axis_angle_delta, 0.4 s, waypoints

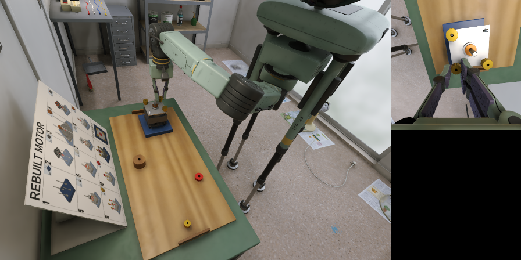R 519 -334 146, 0 0 -100, 87 -49 0, 19. Base. Camera 975 207 646, -58 -42 -69, -68 72 14

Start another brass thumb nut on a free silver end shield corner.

position: 0.0 0.0 -0.3; gripper: 1.3
base: 0.0 0.0 0.0
